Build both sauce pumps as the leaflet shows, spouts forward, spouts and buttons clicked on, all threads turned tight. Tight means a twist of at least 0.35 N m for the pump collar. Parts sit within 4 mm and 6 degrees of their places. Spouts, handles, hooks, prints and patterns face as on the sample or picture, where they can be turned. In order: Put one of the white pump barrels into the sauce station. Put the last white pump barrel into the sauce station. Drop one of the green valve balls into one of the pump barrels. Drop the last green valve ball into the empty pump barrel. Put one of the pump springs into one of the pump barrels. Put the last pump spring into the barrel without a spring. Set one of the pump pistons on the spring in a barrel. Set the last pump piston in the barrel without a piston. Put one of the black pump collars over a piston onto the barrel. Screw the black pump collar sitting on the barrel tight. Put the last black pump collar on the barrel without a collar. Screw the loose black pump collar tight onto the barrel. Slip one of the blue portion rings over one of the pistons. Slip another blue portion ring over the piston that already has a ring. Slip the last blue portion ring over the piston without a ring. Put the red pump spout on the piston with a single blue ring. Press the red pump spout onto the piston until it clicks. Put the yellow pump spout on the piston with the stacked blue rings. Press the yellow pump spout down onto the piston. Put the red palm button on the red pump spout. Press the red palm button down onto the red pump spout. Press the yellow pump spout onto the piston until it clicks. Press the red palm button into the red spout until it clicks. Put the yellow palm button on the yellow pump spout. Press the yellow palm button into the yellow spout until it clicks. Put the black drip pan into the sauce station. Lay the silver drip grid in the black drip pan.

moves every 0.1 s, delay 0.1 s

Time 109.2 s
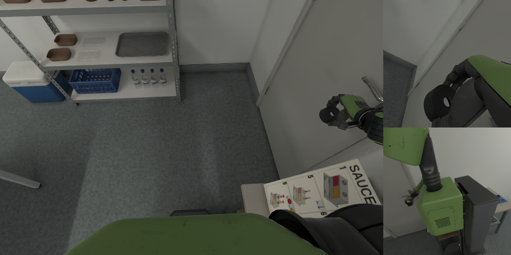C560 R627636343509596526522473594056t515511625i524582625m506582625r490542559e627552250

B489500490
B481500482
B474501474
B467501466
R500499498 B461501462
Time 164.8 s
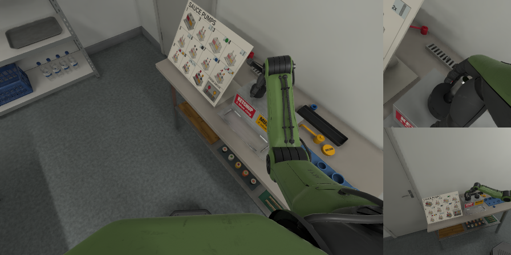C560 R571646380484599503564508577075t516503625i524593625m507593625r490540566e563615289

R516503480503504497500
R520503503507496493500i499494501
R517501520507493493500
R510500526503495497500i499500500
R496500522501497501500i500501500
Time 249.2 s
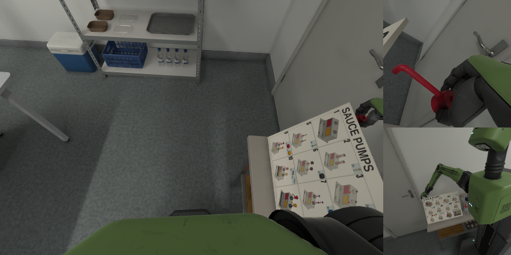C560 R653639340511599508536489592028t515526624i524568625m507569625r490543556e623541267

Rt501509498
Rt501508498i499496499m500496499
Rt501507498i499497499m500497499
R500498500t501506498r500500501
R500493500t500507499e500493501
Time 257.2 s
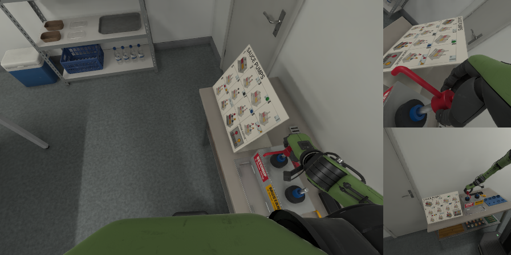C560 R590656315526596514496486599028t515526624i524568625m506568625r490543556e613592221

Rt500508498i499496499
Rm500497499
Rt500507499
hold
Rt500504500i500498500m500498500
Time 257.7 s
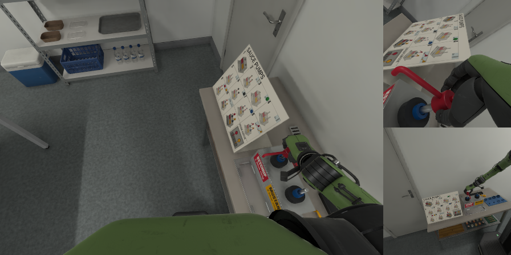C560 R590657315527595513498487599028t515525624i523568625m506568625r490543556e611594221

R500500500t500501500i500501500m500500501
Rt500499500i500502500m500502500
Rt500497500i500503500m500503500
Rt500496499i500504500m500504499
Ri500503500
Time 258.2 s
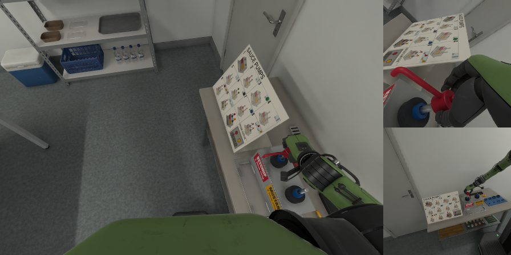C560 R590657315527595513498487599033t515523625i523571625m506571626r490543556e611594221

Rt500498500r500498505
Rr500497506
Rr500498507
Rr500500505
R500497501
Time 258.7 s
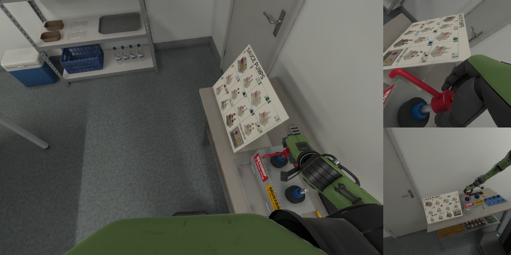C560 R590657315527595513498487599038t515520624i523573625m506573625r490540564e611594221

R500491500501501502500r500500502
R501488500501502505500
R502490500501503508500
R502493500500502510500
R502494500499501510500
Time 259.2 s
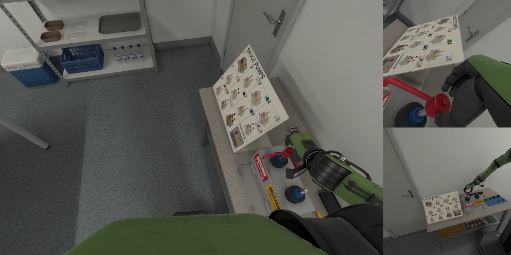C560 R590652315518597514502485599038t515520625i523573625m506573625r490540566e618584225

R501495500497501510500
R501495501496502509500
R501495501494502507500
R501495502493503505500
R500496502494504503500
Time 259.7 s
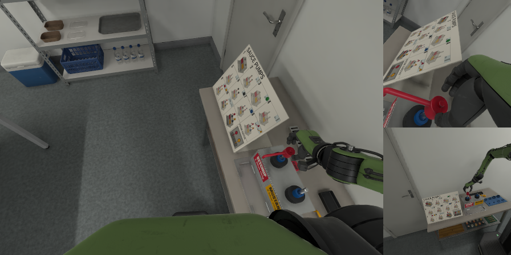C560 R591650315502600505507494600038t515520625i523573625m506573625r490540566e627555247

R499497501496504501500
R499497500497503500500
hold
hold
hold
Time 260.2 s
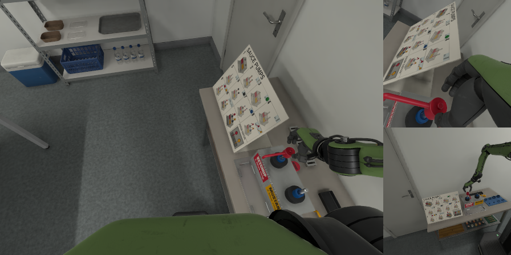C560 R590649315502600501512499599038t515520625i523573625m506573625r490540566e626547257

Rt500505500i500496500m500497500
Rt500513500i500488500m500489500
R499500500i500488500m500489500
Rt500504500i500498500m500495500
Rt501511496i499495498m500496498r500500499
Rt500502500i500497500m500497500r500500501
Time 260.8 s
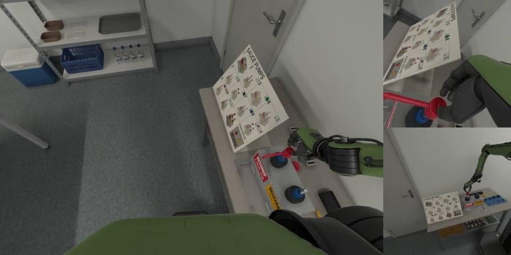C560 R590649315502600501512499599017t515531624i523564625m506563625r490540566e626547257

Rt501509498i500494499m500496499r500500499
Rt502519492i499489496m500491496r500501498
Rt500498501i501500500m500499501r500500501
Rt500502499i500498500m500498500r501500500
Rt500503500i499498500m500499500r500500497
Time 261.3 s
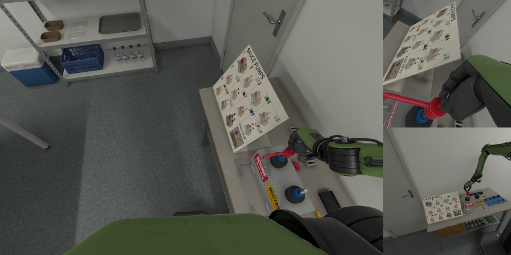C560 R590649315502600501512499599000t516542622i523557624m506557624r490540565e626547257

Rt499493502i500503501m500502501r500500501
hold
hold
hold
hold
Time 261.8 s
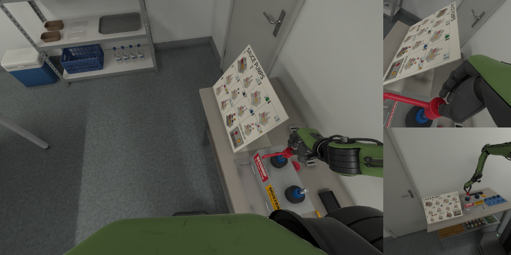C560 R590649315502600501512499599010t515534624i524560625m506559625r490540566e626547257

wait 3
R500503499500500502500
R499505499499499503500
R500505499498499503500
R500504499498500503500
R500503500498501503500
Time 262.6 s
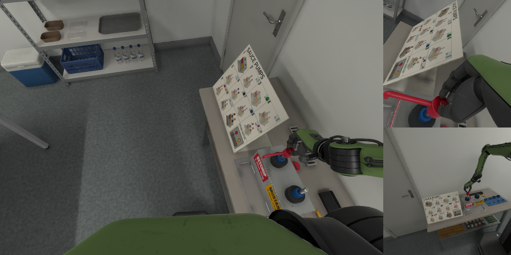C560 R590651315498600499511501599010t515534624i524560625m506559625r490540566e626547258

R500502500498501502500
R501502500497502501500
R501503500496502501500m501502501
R501504501497502500500
R502504501497502500500i501502501m501503502
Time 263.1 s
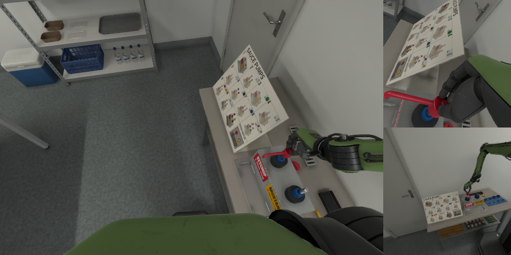C560 R590651316495600495514506599009t515534624i523558624m506558624r490540566e624543265

R502505500497503500500i501503502
R502505499497503500500m500504503
R502506499497503500500i501504502
R503507498496503500500t501500500i501505502m500505503
R503508498496502500500i501506502m500506504
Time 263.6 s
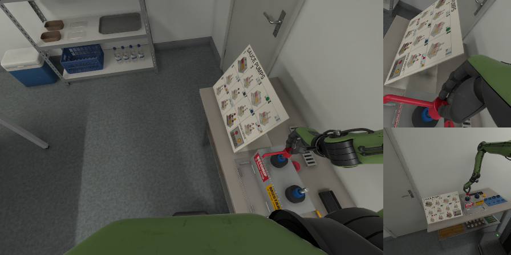C560 R591651317495600492519508598008t514533624i523556625m506557624r490540566e621539275

R503509498i501507502
R503510497497500502500t501501500i501508502m500507504
R503502502500500500500t502502500i502510503m501509505
R503502503500500500500i502512504m501511505
Ri502511503m501510505
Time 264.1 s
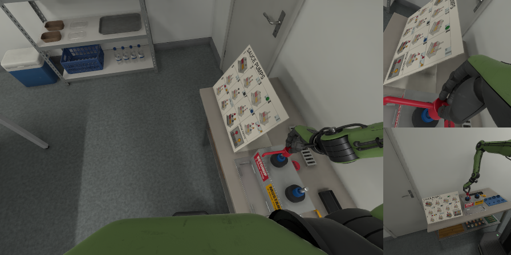C560 R590651319496600492520509598009t514533624i523556624m506557624r490540566e619538279

hold
Ri502511503m501510505
hold
Rt499500500
Rm501510505
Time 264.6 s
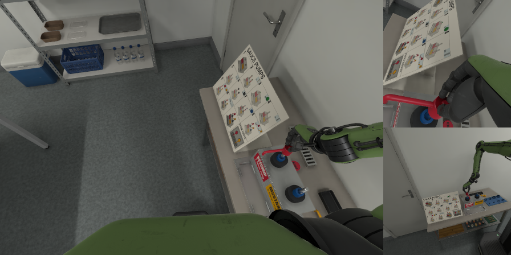C560 R590651319496600492520508598010t516534624i524559625m506559625r490540566e619538278

R502499496501498499500
R502492491506495496500
R501490491509494494500i500500499
R499493493i499493498m500497498
Ri499493498m499492496
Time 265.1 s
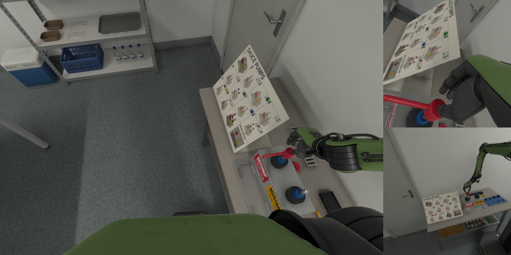C560 R590648315502600501515499599018t515534624i525566627m507568630r490540566e625546258

Ri499495499
R499501503500500500500
Rm500498499
hold
hold
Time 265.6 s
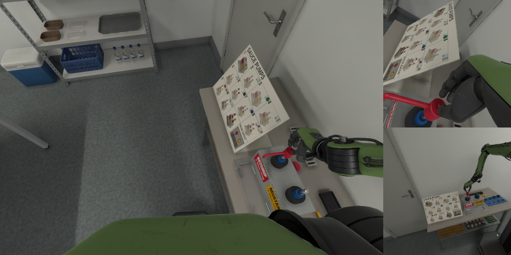C560 R590648315503600501514499599011t515534624i524560626m506560626r490540566e626547257

hold
R498500500
hold
hold
hold
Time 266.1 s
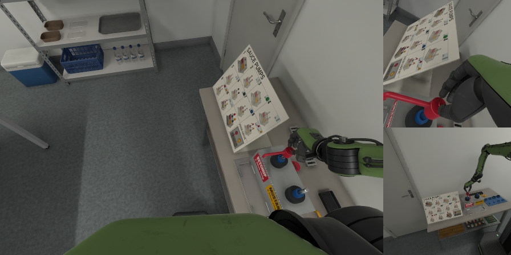C560 R590648315503600501514499599011t515534624i524560625m506560625r490540566e626547257

R500497499501504499500t500493500i500507500m500507500
R500494499502508499500t500485500i500515500m500515500
R503494498503512499500t500485500i500515500m500515500
R509496494503515499500i500510500m500510500
R518506488502517500500
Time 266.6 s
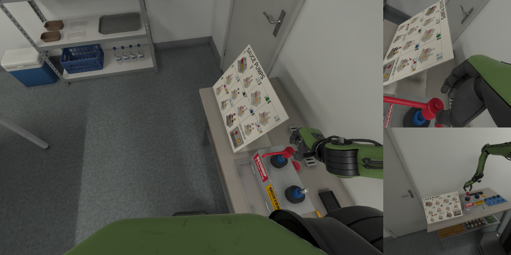C560 R591646314504600504528495596039t515520624i524574626m506574625r490540566e626548256

R526517482501518501500
R530524477501519502500
R529527475500518502500
R526527475500518502500
R523525478500518501500
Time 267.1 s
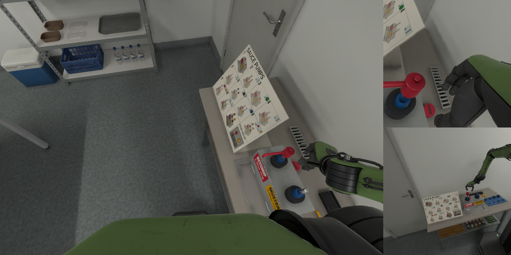C560 R604655305503600504556495583043t514518624i524576626m506576625r490540566e626561239

R519523481500517501500
R516521483500516501500
R513517486500513500500
R509512491500509500500
R505506496
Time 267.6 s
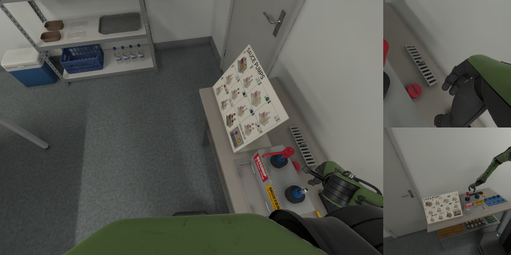C560 R614667294502600504578496562043t514518624i524576626m506576625r490540566e620577222

R502501499500501500500
hold
hold
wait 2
R499500501
hold
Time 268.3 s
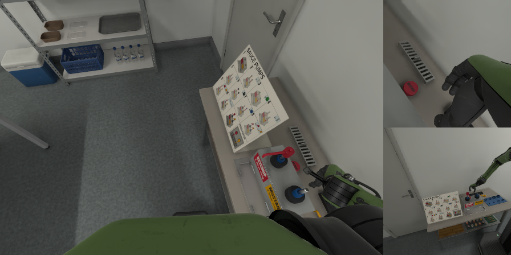C560 R615669293502600504580496559043t514518624i524576626m506576625r490540566e619579221

R500500501
hold
hold
hold
B496500495
B485500482
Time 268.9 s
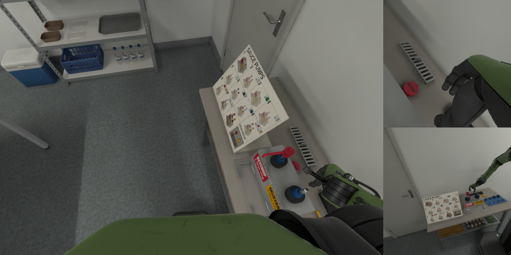C560 R615669294502600504580496559043t514518624i524576626m506576625r490540566e619579221

R500499498 B474501467
B471501462
R501498494 B478501472
hold
R498501508
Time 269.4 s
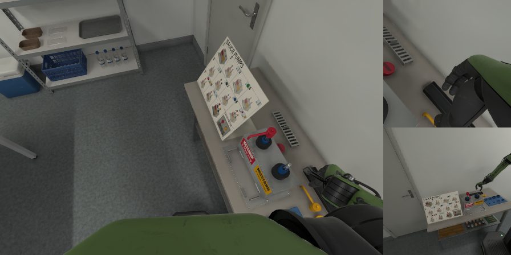C559 R615669295501600505580496559043t514518624i524576626m506576625r490540566e619579225

hold
hold
hold
hold
hold
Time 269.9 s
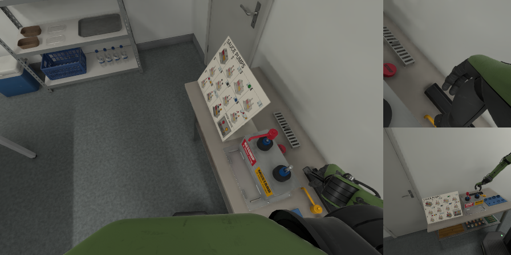C560 R615669294502600504580496559043t514518624i524576626m506576625r490540566e619579222

hold
hold
hold
R503504494500503500500
R507510490500507500500
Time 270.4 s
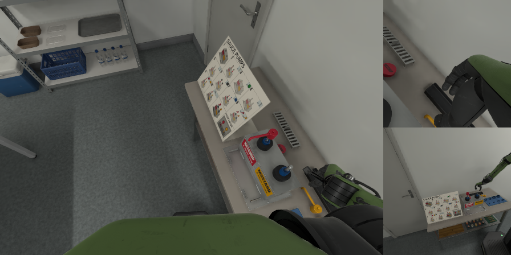C560 R616670293502600504581496558043t514518624i524576626m506576625r490540566e619580220

R512517488500511500500
R515522486500515501500
R516525484500517500500
R517526483499517500500
R517526483499517500500
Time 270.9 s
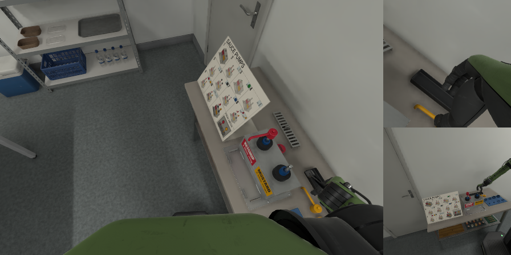C560 R624682285501600502594498534043t514518624i524576626m506576625r490540566e610592214

R516526483499518500500
R516525482499518500500
R517525481499517499500
R515524484500516499500
R510522489500515500500
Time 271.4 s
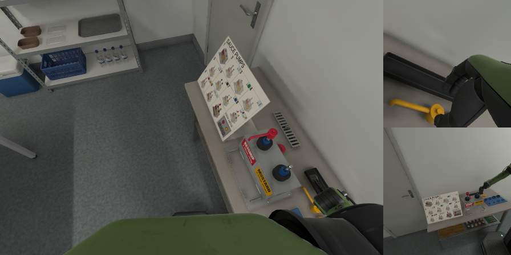C560 R632695275502600500600498505043t514518624i524576626m506576625r490540566e603602214

R505517494500511500500
R501511498499508500500
R500505500
R500501501500501500500
hold
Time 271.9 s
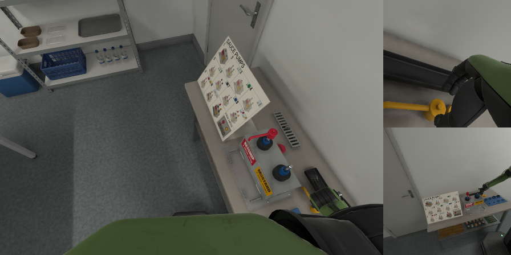C560 R634702273502600500599498489043t514518624i524576626m506576625r490540566e597609218

hold
R500504499500503500500
R500509499500506500500
R500514500500508501500
R500515500500509501500
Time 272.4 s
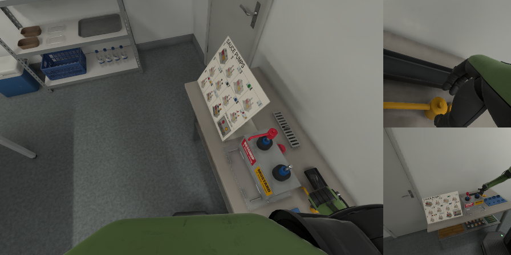C560 R634706273501600500598499481043t514518624i524576626m506576625r490540566e595612221

R500513500500508501500
R500510500500507500500
R500509500500506500500
R500507500500504500500
R500504500500502500500
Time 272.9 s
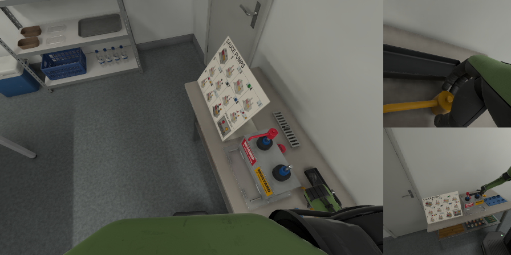C560 R634712273500600500595500469043t514518624i524576626m506576625r490540566e591616226

hold
hold
hold
Rt501506500i500495500m500495500
hold
Rt500506500i500494500m500495500
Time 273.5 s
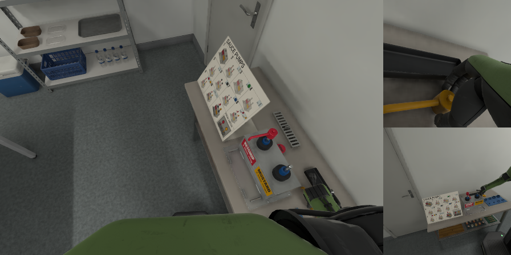C560 R634712273500600500595500469038t515520624i524574626m506574625r490540566e591617227

Rt500504500i500495500m500495500
Rt500508498i500495499m500496499r500500499
Rt502519495i499490497m500491497r500500497
Rt502523493i499489497m500490496
Rt502519494m500492497r500500497
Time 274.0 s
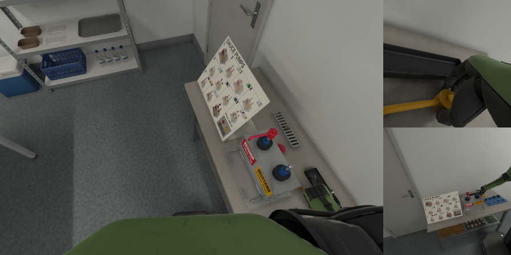C560 R634712273500600500595500469027t515526624i524568625m506568625r490540565e591617227

Rt502518495r500500497
Rt501516496i498491498r500500497
Rt501514496i498492498m499493498r500500497
Rt501513497m499494499r500500497
R499498500500498500500t501511498i499493499m500495499
R500494500500495500500t501510498i499494499m500496499r500501497
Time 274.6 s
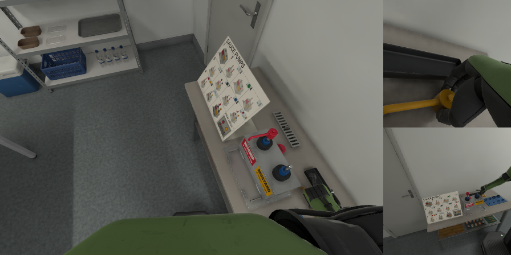C560 R634712273500600500595500469027t515526624i524569625m506568625r490540559e591616226

R500490500500492500500t501509498
R500489500500491500500t501508498i499496499m500497499
R500486503500490500500t501506499i500497499m500498499r500502499
R500480508500488499500t500505499m500499499r500501500
R499473517499487498500r500501501
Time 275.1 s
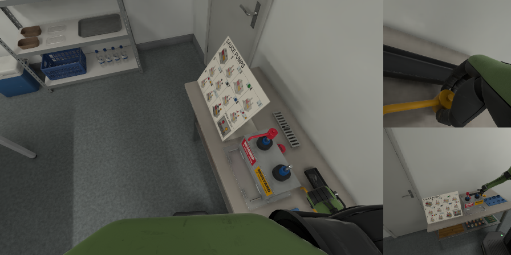C560 R634706274501600500599499485028t515526624i524569625m506568625r490542556e596611220

R496467528497485497500t500506498
R493463535496484497500t501509498i499495499m500497499
R490462537495484497500t501510498i499494499m500496499r500500499
R486463537495485497500t501513497i499493498m500494498
R483463536494484497500t501513497i499492498
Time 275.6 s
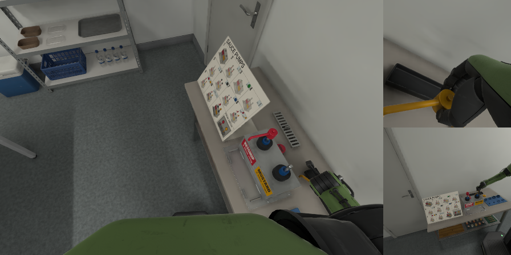C560 R631689288506600495599494511028t515526624i524569625m506569624r490543557e602606222

R480465534494483498500m500494499
R476468532494483499500
R473472529494483500500
R470475527494483500500t501511498i499494499m500496499
R469479525495483501500t501510498
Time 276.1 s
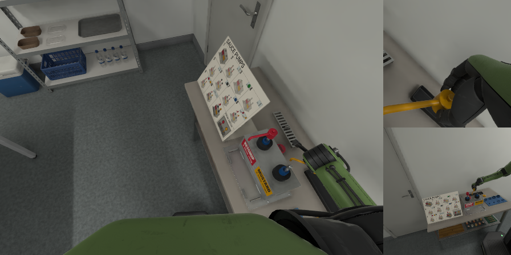C560 R620670306513598487590494542027t515526624i524568625m506568625r490543556e602607230

R468481523495482502500t501509498i499495499
R466483522496482502500t501507498m500497499
R465482522496482502500t501506499i499496499m500498499
R465482521497482502500t500505499i499497499r500500501
R466483520497483502500t500506499
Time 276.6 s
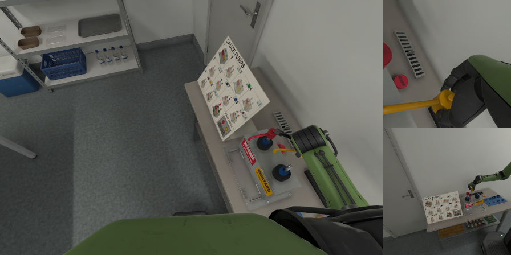C560 R601658320516597482569502572028t515525624i524568625m506568625r490543556e593616239

R471485516498486501500t500508498i500496499
R478487511499490501500t501510498i500495499m500497499
R486492506499494501500i500494499r500500499
R494497503t501511498i499494499m500496499
R498500501t501510498
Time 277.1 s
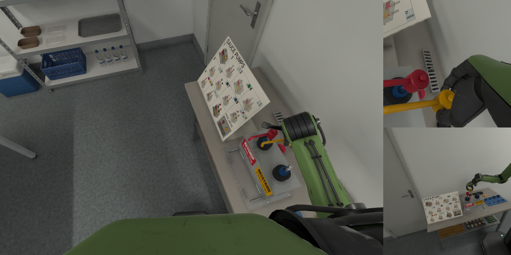C560 R589652326518597483554505584027t515526624i524569625m506568625r490543557e587620244

Rt500509498
Rt500508498i499495499m500497499
Rt500507498
Rt500506499i499496499m501498500 B499500499
Rr500500501 B493500493
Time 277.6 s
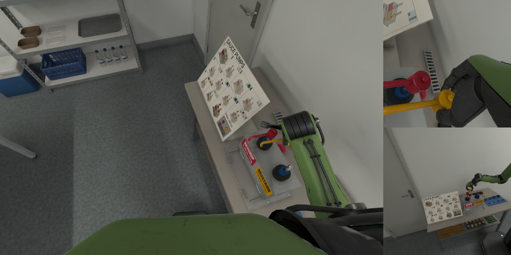C560 R589652326518597483553505584028t515526624i524569625m506568625r490543556e587621244

Rt501507499 B482500483
Rm500497499 B470501473
R501498494t501506499 B459501467
Rt500505499m500498499 B449501458
Ri500497500r500499501 B442502450
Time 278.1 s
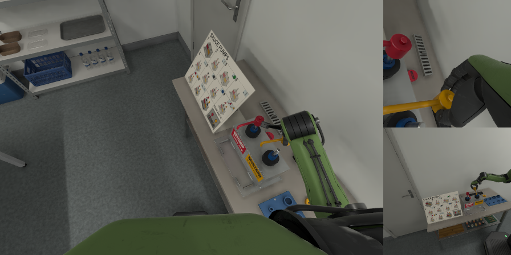C560 R589652326518597483553506584028t515526624i524569625m507568625r490543557e587621239

Rt500505499r500499502 B438502443
R500499498 B438502442
Rt500504499i499497499m500499500 B440502441
Rt500503499r500500501 B444502443
Ri499498499r500499502 B450502450
